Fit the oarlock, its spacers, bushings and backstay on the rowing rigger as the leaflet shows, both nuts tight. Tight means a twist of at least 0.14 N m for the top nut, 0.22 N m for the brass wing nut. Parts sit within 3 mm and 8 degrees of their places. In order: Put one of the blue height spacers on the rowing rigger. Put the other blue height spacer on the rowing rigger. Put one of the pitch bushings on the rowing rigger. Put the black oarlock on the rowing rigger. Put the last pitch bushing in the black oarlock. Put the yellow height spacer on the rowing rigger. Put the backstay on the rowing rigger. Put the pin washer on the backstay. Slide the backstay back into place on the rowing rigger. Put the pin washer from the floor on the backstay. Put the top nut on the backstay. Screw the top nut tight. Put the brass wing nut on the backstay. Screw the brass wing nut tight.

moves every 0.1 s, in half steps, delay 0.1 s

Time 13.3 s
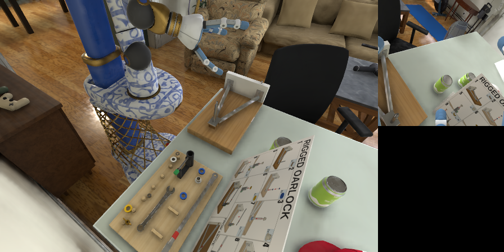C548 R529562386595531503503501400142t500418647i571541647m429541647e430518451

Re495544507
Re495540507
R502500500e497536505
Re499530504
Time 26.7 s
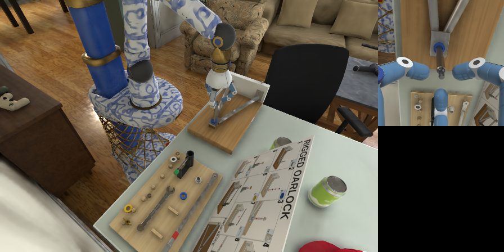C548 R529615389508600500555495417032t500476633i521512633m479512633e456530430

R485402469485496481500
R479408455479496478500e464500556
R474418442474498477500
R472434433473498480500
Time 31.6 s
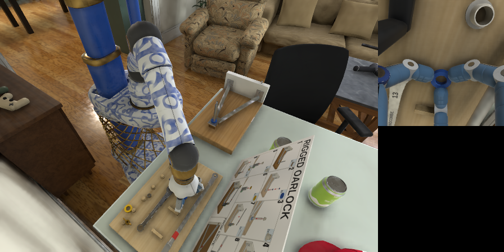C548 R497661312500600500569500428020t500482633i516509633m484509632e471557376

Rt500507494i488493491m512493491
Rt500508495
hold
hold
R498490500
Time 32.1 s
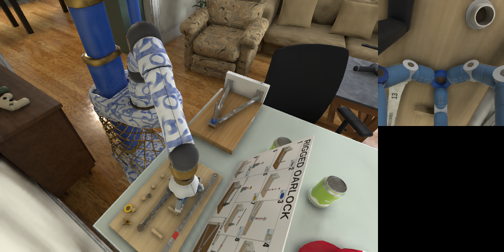C548 R497662312500600500569500428019t500482631i515508631m484509631e471557376

R500474500
R500444502491496496500
R501418506484492493500
R503402514475490491500
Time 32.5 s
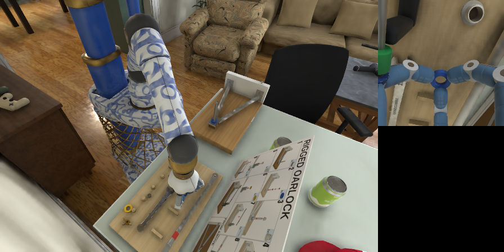C548 R497650312503600493571493430019t500482631i515508631m484508631e468550383

R506400517471488488500
R508402525469488489500
R509408529469488489500
R512414534469486489500
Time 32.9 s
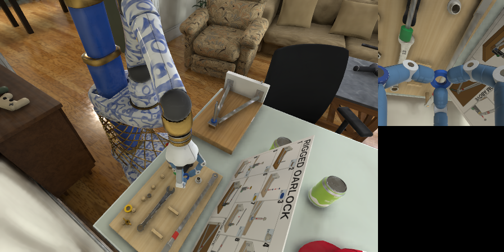C548 R499628317513595470576471441019t500482631i515508631m484508631e461536403

R513418538469486489500
R517420545469486489500
R519420555469484489500
R523424563471484488500
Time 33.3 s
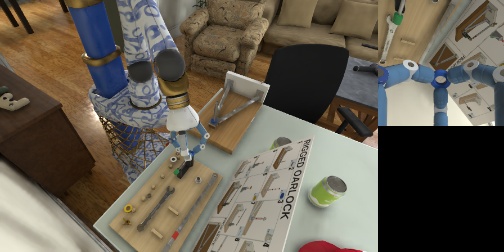C548 R503612325524585452578454457019t500482631i515508631m485508631e455531419

R526428570477482489500
R532434579493480495500
R533442583509480504500
R538454584521480512500
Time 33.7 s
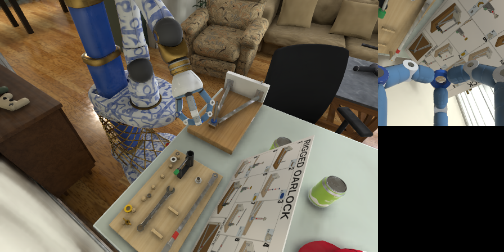C548 R509597342535577446580446474019t500482631i515508631m485508631e446529440

R539468588528482516500
R538482586529482520500
R537494582530484522500
R537506580530486522500
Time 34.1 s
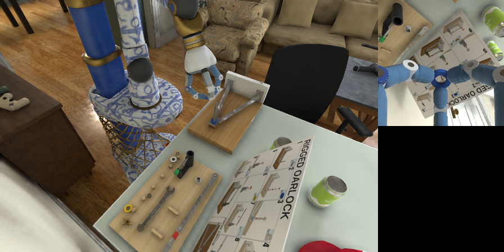C548 R517591361530589466589461477019t500482631i515508631m485508631e445530444

R536518578530486524500
R536534578529484526500
R535550574527486527500
R529568565523488528500
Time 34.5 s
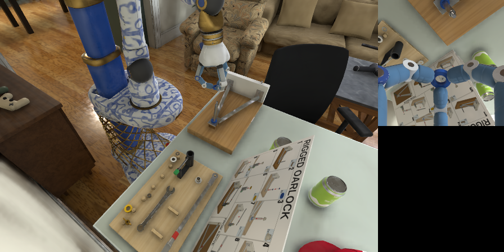C548 R525596379516598487597482481019t500482631i515508631m485508631e450529437

R524578552518490525500
R516568533512492516500
R506550515508496508500
R501526504
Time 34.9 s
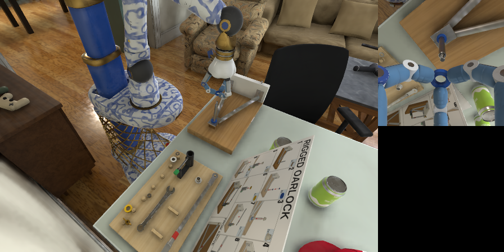C548 R529612389501600499599499487019t500482631i515508631m485508631e458530427

hold
hold
hold
R502520500500500502500
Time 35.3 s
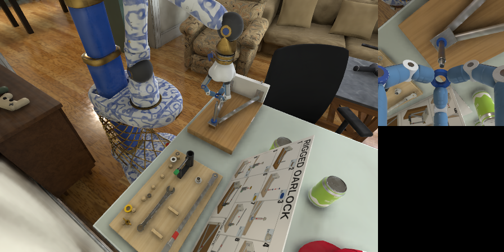C548 R529614389500600500599500487019t500482631i515508631m485508631e460530426

R502538502
R502540502498500502500
R500532502
R500530500
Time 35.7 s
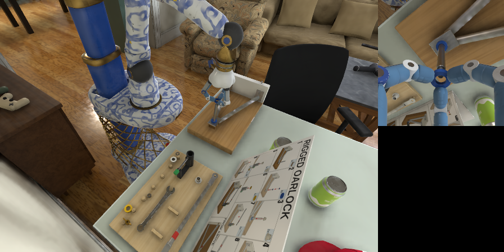C548 R530621389498600500599502486019t500482631i515508631m485508631e462531423

R500530498
R500536500
R500546500
R500552500
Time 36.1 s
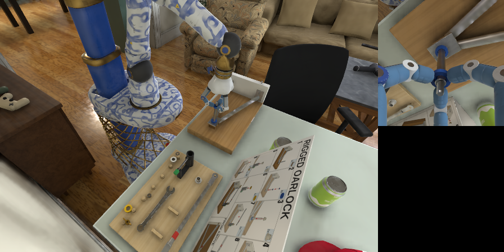C548 R530629390498600500599502487019t500482631i515508631m485508631e464532421

R500552500e513508475
R500544500
R500528500t500506497i492495495m508495495
R498514500t500502499i497498499m503498499
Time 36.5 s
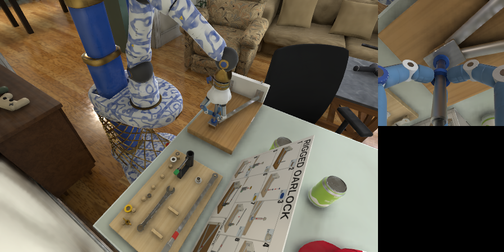C548 R530639389498600500599502486019t500482631i515508631m485508631e467533416

Rt500499500i500501500m500501500
Rt500498500i501501500m499501500
Rt500497500i502501500m498501500
Rt500497500i503501500m497501500
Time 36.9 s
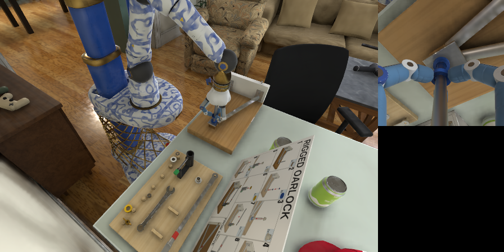C548 R529640389498600500599502487022t500480632i516509632m484509631e468534416

Rt500497500i503502500m497502500
Ri503502500m497502500
Rt500498500
Rt500498501m498502501
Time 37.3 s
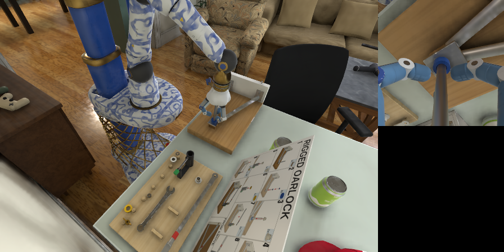C548 R529640389498600500599502487028t500478631i519511632m481510631e468534416

Ri501501501
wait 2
R502472500t500507500i496498500m504497500
R502442500t500511500i491495500m509495500
R500418500t500504498i495497497m505497498
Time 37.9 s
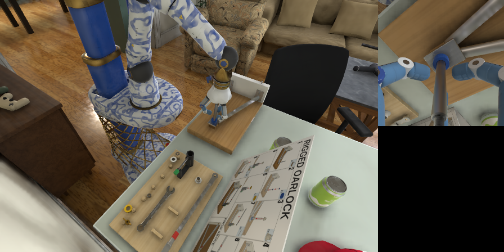C548 R530636389499600500599501487027t500479633i519511633m481511632e467533417

R500406498t500499500i499499500m501500500
R496414491499498496500t500502500i497498500m503499500
R494434481496494491500t500502501
R486460458488490484500t500504501m503498501
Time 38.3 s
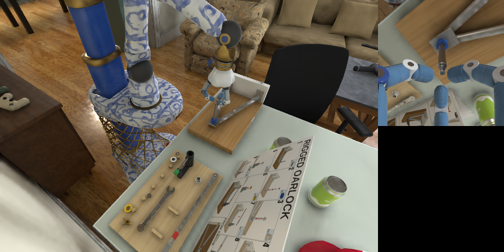C548 R529617388501600499599499488017t500483632i514508632m486509632e461531424

R480480439482488477500t500502499i496498498m503498498
R477494436478488476500t500508495i489494492m510493492
R478502439474488477500t500501499i498499499m502499499
R478506441471486480500t500504498i495497497m506497497
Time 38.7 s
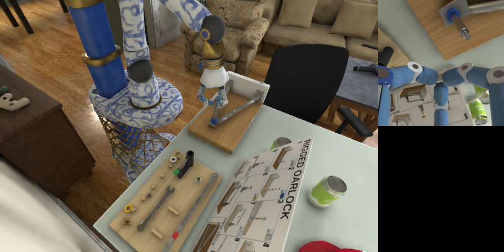C548 R525614374520597483598480500001t500490630i506503628m493504628e452529433

R479508443469486480500t500498503i505503504m496503504
R479514443467486483500
R479518443468486487500
R480522439467486491500t500499501m498501502
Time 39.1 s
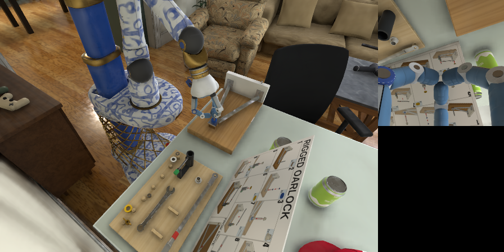C548 R521616362533588467594470515007t500488632i510506632m490506631e449529437

R479526435467486497500
R478530433480486511500
R480534433498484525500
R483538436509484531500
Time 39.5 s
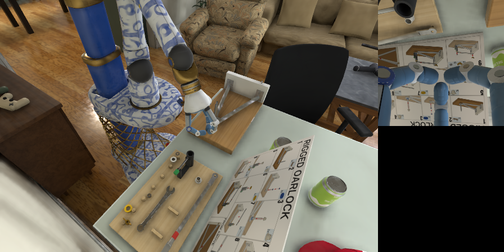C548 R517621347535583457592477531009t500488633i511506632m489506633e451529432

R485538442515486529500
R486540450518488527500
R490542455522488526500
R490546457524486523500
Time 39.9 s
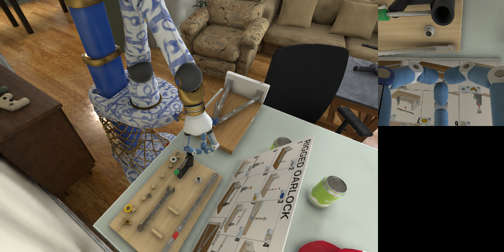C548 R513631335519594471592493539009t500488633i511506632m489506633e460532414

R491552461523486521500
R492562467525486521500
R494568473525486519500
R496562482519490512500
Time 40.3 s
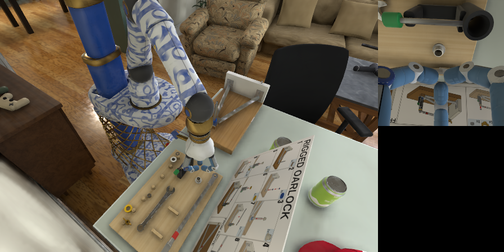C548 R510645327503600495587500550009t500488633i511506632m489506633e470545391

R498546492512496508500
R500524498
hold
hold
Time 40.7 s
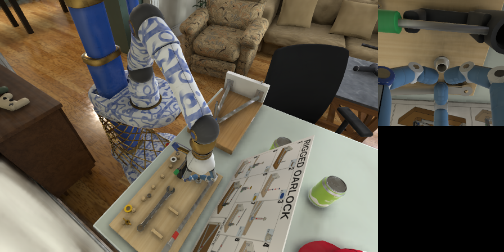C548 R510652326500600500586500551009t500488633i511506632m489506633e472549385

hold
R502516500
R504532499
R504532499
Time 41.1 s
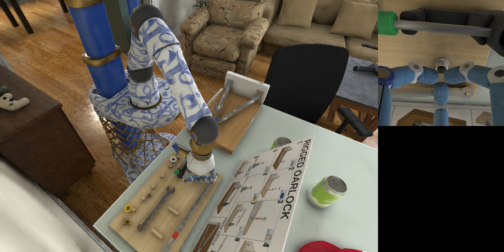C548 R510654326500600500586500551009t500488633i511506632m489506633e472550385

R500524502
R499512506
R499506513t500499501i500500501
R498504519
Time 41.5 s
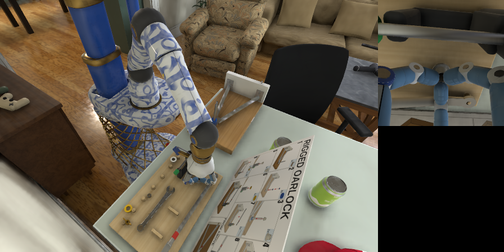C548 R511658327500600500586500551008t500489631i510506631m489506633e473551384

R497504521t500498502
R498504519i501501502
R500504516i502501502
R498498511t500498503
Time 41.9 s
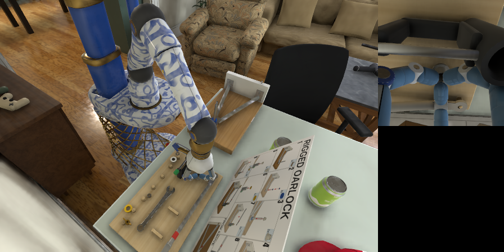C548 R510658331500600500586500551008t500488631i510506631m489506633e473549386

R499492504t500494503i505503503m497502500
Rt500489503i509505502m494504500
Rt500492500i506503500
R500498500t500497499
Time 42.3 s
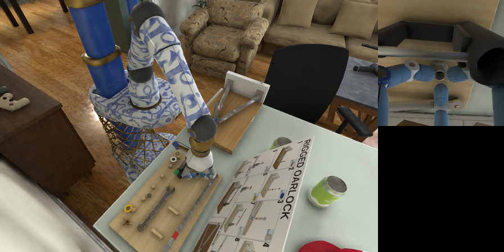C548 R510657331500600500586500551020t500481635i516509634m486509633e473548387

Rt500501498m498501500
Ri500500499
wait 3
R500506500500506500500t500501499i498499499m502499499
R500512498500510500500t500503498i495498497m505497497
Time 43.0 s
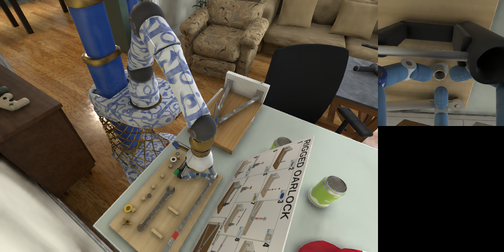C548 R510657331500600500586500551024t500480633i517510632m483510633e473549387

R500516498t500501499i499500499m501499499
R500516500500502500500t500503499i497498498m503498498
R500510500t500500502i502501502m498501502
hold
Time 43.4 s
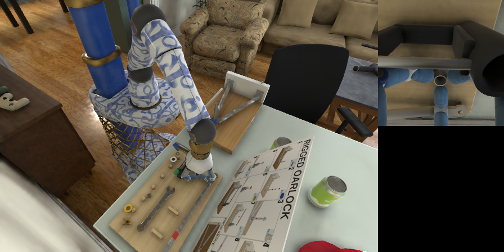C548 R510660331500600500588500547018t500482631i514508631m486508631e474550385

Rt500499501
Rt500503500i499499501m502499501
R500500500t500505500i496498500m504498500
Rt500505500m504497500
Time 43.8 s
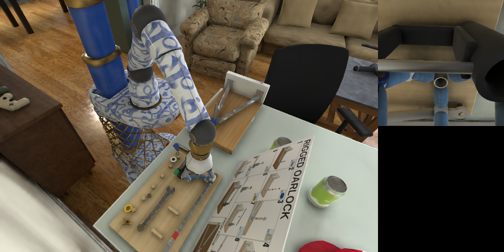C548 R510660331500600500588500547017t500484633i515509633m486508633e474550385

Rt500505500i495497500m505497500
Rt500501499i498499499m503498498
Rt500502497i495497496m506497495
Rt500504495i493496493m509495492
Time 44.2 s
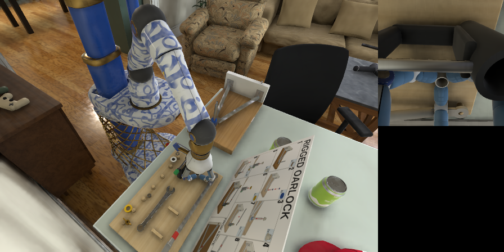C548 R510660331500600500588500547014t500486633i514508633m486508634e474550385

Rt500505496i493496494
Rt500504498i494497496m508496494
Ri494497497
hold
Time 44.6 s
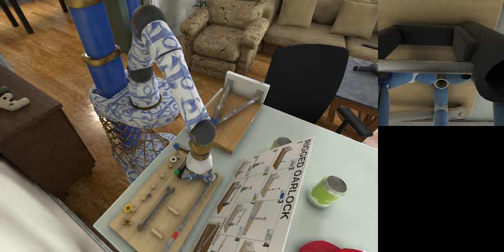C548 R510660331500600500588500547014t500486632i513508631m487508633e474550385

hold
R500486500
R500468500498500498500
R498440502488502494500
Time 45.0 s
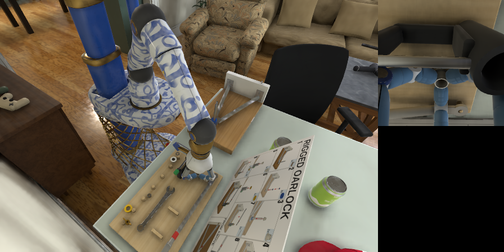C548 R510657331501600499588500547014t500486632i513508632m487508633e473548387

R499418506481504488500
R501406512476506483500
R501406514471506480500
R504412518471506480500
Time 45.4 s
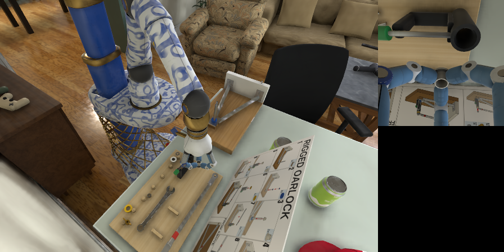C548 R510638333512597480590498544014t500486632i513508632m487508633e464536404

R505416521473506480500m508495493
R505418523472504478500t500503499i496497498m505497497
R507418529472504476500
R510416537473506473500t500503498
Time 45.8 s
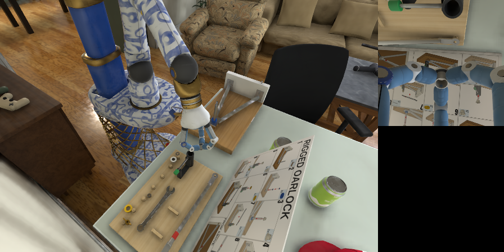C548 R512619338527587459591491541012t500486632i513508632m489507631e454530425

R512414544480506474500t500504498i495496497
R516414552491504478500
R520418559502502483500t500504497m505497496
R524428568517502494500
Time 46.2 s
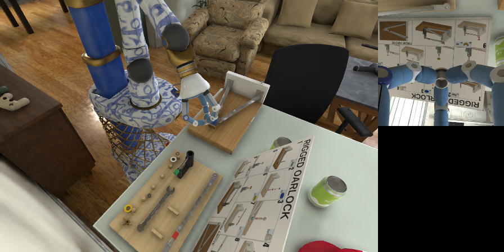C548 R515602347539577450590481540012t500486632i513507632m489507632e447529440

R527440574530504505500
R530458575536502512500
R530474575537502516500
R529494573536502521500
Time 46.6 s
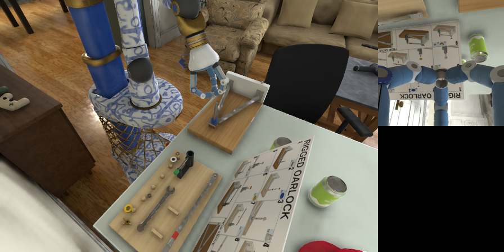C548 R522590367533589468592477532012t500486632i513507632m489506631e445530444

R529514571534504523500
R528534569532504523500
R525550566529504526500
R521570555525504529500
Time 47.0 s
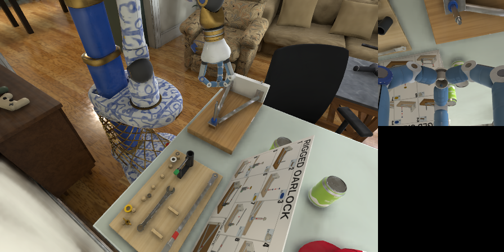C548 R527595381518597486596486525012t500486632i513507632m489506631e449529438

R518580541521504528500
R510570524515502519500t500504498i494496496m505497497
R505552511508502508500
R501526504503500503500
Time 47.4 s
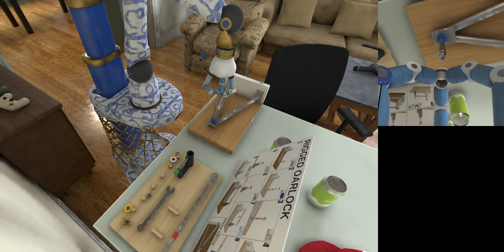C548 R529611389501600499598499521012t500486632i513507632m489506631e458530427

R500508502
hold
hold
R500520498
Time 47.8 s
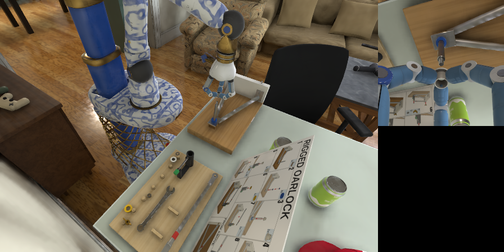C548 R529613389500600500598500521012t500486632i513507632m489507631e460531425

R500540498
R500540500
R500532500
R500530500
